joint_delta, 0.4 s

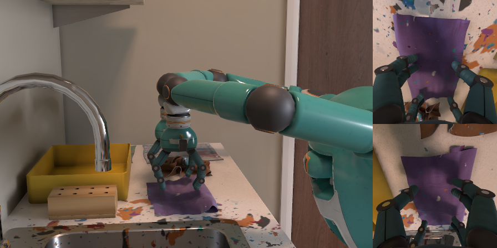R joints 123 47 -79 83 104 -93 -117, 544 -61 51, -1 0 -100, -100 -1 1, 66, tips 0 -42 145, 12 41 146, -12 41 147. L joints 126 48 -82 85 -74 90 64, 536 56 51, -1 0 -100, 100 -1 -1, 68, tips 0 43 146, 12 -42 146, -12 -42 147. Torso joints 393. Base. Camera 637 1159 412, -11 -98 -18, -99 11 -1

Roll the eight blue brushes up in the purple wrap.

R499532515600507503570501t500499500i500500500m500500500 L506534509606502487574501t500500500i500500500m500500500 B500500500
